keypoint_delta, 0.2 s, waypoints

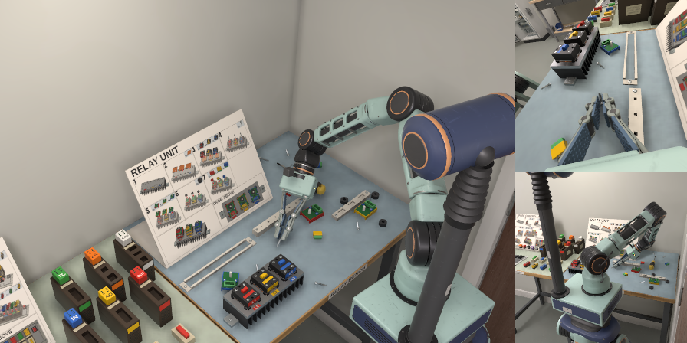R 120 1355 1298, -31 64 -70, -92 0 40, 8. Base. Camera 1382, 2 65 76, 100 -4 0

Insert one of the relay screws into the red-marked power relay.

R490460484499514514508514511
